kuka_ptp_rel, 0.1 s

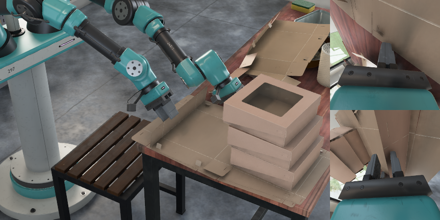R joints -6 66 61 121 -18 135, 868 -64 826, 68 5 -73, -73 -5 -68, 26. L joints -3 87 31 -54 30 132, 982 186 767, 64 11 -76, -76 -5 -65, 0. Camera 1794 -1167 1835, -54 63 -57, 77 64 -2

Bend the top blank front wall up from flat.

R: PTP_REL {A1 0.25, A2 0.78, A3 -1.35, A4 1.57, A5 -0.14, A6 -1.81}
R: GRIP(26.2)
L: PTP_REL {A1 0.00, A2 -0.02, A3 0.05, A4 -0.04, A5 -0.02, A6 0.04}
